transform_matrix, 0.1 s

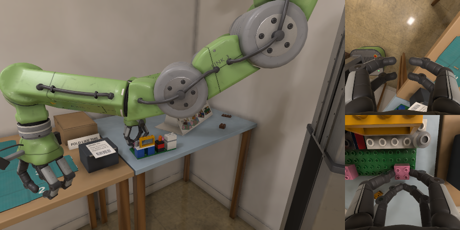R 589 -90 30, 0 0 -100, 58 81 0, 25, tips 19 -21 146, 18 20 146, -18 5 145, -18 -4 146. L 542 366 123, -1 0 -100, 100 -4 -1, 23, tips 19 19 130, 18 -20 130, -18 -19 131, -18 19 131. Base. Camera 126 629 467, 35 -88 -34, -92 -38 3
right matrix: -0.812 0.583 -0.002 0.589 0.583 0.812 -0.002 -0.090 0.001 -0.003 -1.000 0.030; gripper: 0.025; thumb: 0.019 -0.021 0.146; index: 0.018 0.020 0.146; middle: -0.018 0.005 0.145; ring: -0.018 -0.004 0.146
left matrix: 0.036 0.999 -0.011 0.542 0.999 -0.036 -0.002 0.366 -0.003 -0.011 -1.000 0.123; gripper: 0.023; thumb: 0.019 0.019 0.130; index: 0.018 -0.020 0.130; middle: -0.018 -0.019 0.131; ring: -0.018 0.019 0.131
base: 0.000 0.000 0.000

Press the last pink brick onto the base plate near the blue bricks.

right matrix: -0.812 0.583 -0.003 0.589 0.583 0.812 -0.003 -0.091 0.001 -0.004 -1.000 0.025; gripper: 0.010; thumb: 0.019 0.007 0.132; index: 0.018 -0.019 0.124; middle: -0.018 -0.030 0.119; ring: -0.018 0.033 0.118
left matrix: 0.036 0.999 -0.011 0.542 0.999 -0.036 -0.003 0.366 -0.003 -0.011 -1.000 0.122; index: 0.018 -0.019 0.130; middle: -0.018 -0.019 0.130; ring: -0.018 0.019 0.130
